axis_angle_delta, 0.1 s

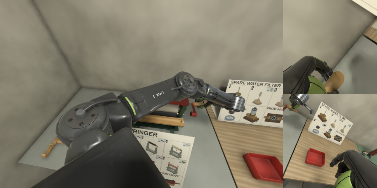R 435 -338 336, 1 1 -100, 91 42 1, 47, tips 15 4 125, 15 89 125, 7 43 74, -10 40 66, -21 39 60. L 634 182 141, -17 35 -92, -70 -70 -14, 26, tips 16 -25 124, 24 -66 125, 6 -66 125, -10 -43 56, -22 -42 51. Base. Head 53 45. Camera 73 63 663, 42 57 -70, 80 -60 0

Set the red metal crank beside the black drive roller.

right position: 0.0 0.0 0.0; gripper: 4.7; thumb: 0.0 0.0 0.0; index: 0.0 0.0 0.0; middle: 0.0 0.0 0.0; ring: 0.0 0.0 0.0; little: 0.0 0.0 0.0
left position: -0.9 1.0 -1.9; rotation: -0.23 -0.90 -0.36 0.1; gripper: 1.1; thumb: 0.1 -2.3 -0.7; index: -0.1 1.2 -0.3; middle: 0.0 1.0 -0.4; ring: 0.0 0.1 0.0; little: 0.1 0.0 0.0
base: 0.0 0.0 0.0
head: -0.1 0.0
